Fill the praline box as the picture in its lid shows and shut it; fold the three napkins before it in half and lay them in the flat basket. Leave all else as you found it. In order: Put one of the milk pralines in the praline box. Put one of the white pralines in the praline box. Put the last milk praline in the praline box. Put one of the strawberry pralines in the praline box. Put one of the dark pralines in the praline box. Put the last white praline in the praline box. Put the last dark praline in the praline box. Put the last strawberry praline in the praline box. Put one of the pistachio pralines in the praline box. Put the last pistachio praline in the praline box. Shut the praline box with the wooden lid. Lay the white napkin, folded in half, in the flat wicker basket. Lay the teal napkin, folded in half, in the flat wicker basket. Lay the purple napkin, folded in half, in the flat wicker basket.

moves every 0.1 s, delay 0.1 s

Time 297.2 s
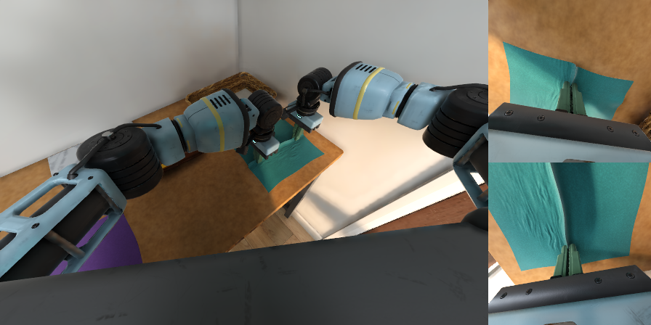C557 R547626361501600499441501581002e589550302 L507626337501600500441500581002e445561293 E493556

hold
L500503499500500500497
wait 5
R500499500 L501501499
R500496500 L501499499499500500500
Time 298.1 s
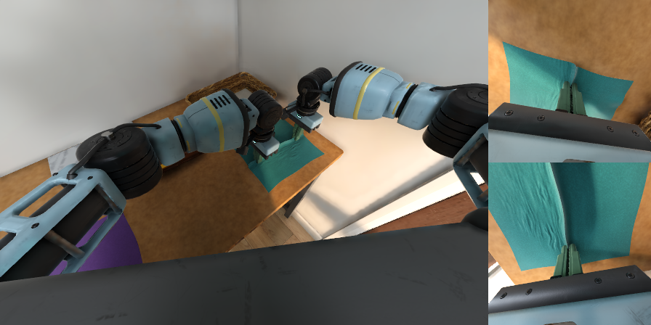C557 R547626361501600499441501581002e590550302 L507626337501600501441500581002e445561293 E493556

R500491500 L501493499
R500487500 L500487499
R499485501501500501500 L500484500
R499483501 L500483500
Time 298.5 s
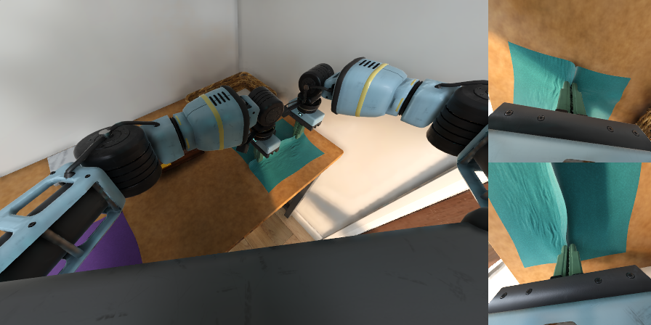C557 R547622361501600499441501581002e591548302 L507622336501600500441500581002e445559294 E493556

R500480500 L500481500
R499478500 L500478500
R499476501 L500475500499500501500
R499474500 L500474500
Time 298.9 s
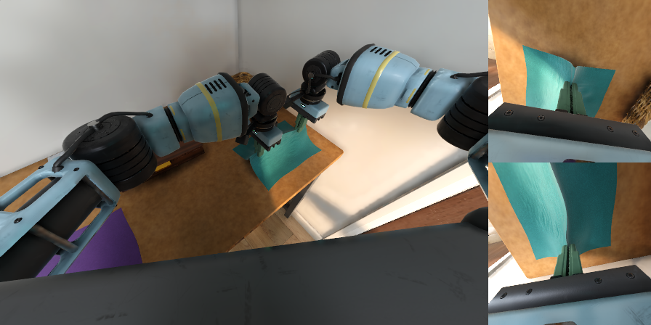C557 R547613362500600500441500581002e592544301 L508613336500600500441500581002e444554295 E493556

R499472501 L501473500
R499473502 L500473501e498482502
R497473504 L497473503501500500500
R495474507501500500500 L495474506501500501500
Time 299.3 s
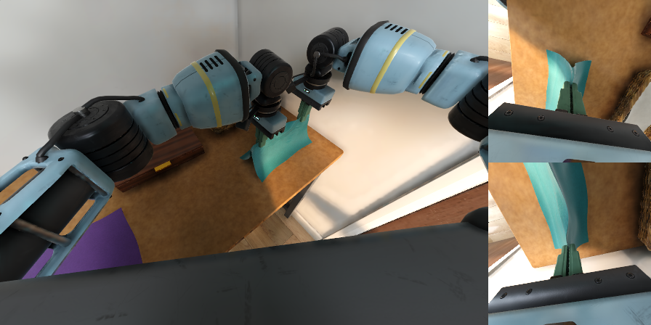C557 R546601362500600500441500581002e592538302 L508600337500600500441500581002e443547296 E493556

R492476511503500501500 L493476510502500502500
R489477514505500502500 L491477513504500503500
R487478516506500502500 L489478515505500504500
R486479518507501502500 L487479516505501504500
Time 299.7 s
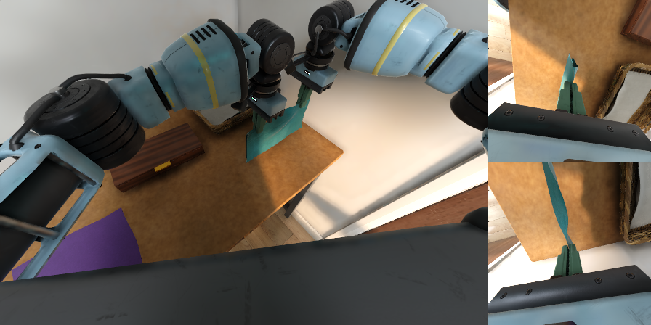C557 R543591367498600504441496581002e589535303 L505591341497600503441496581002e444542296 E493556

R486478519507501502500 L487479517505501504500
R486479518506501502500 L487479518505500504500
R486480517506501502500 L488479516505500504500
R487481516506500502500 L489481515505500503500
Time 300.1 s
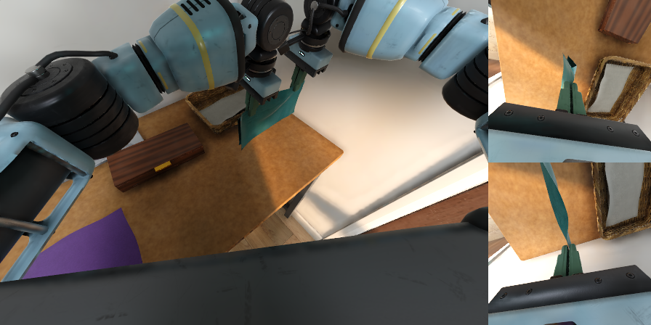C557 R536580376495599515443485581002e581530305 L499580350491599512442485580002e444534296 E493556

R491486512504500502500 L492486511504501502500
R494491508503500501500 L494491507
R497496504 L497496504501500501500
hold
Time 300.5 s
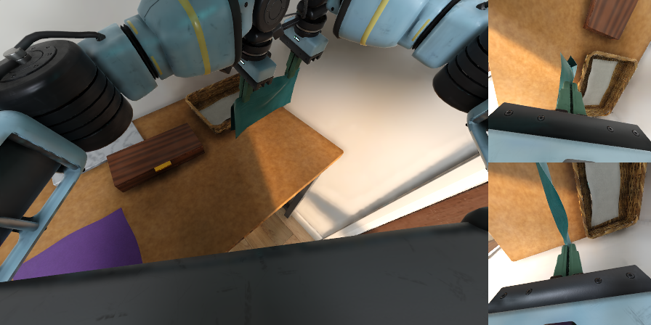C557 R533575381494598521443479579002e578528306 L495575354488598516443480580002e444532296 E493556

hold
hold
hold
hold
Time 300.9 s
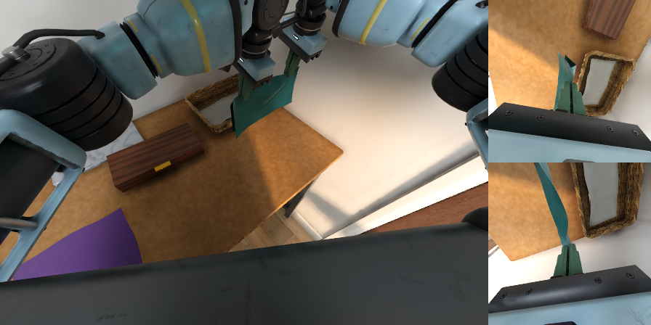C557 R533575381494598521443479579002e578528306 L495575354488598517443479580002e444532296 E493556

hold
hold
hold
hold
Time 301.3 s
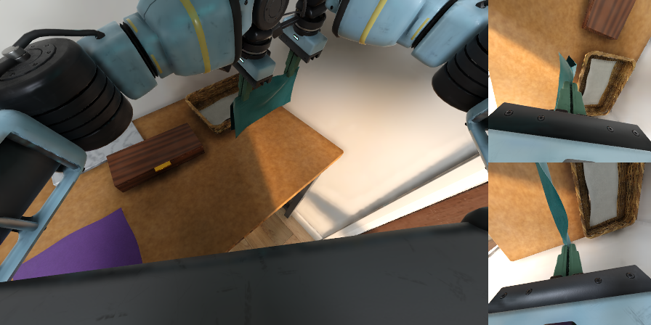C557 R533575381494598521443479579002e578528306 L495575354488598517443479580002e444532296 E493556

hold
hold
hold
hold
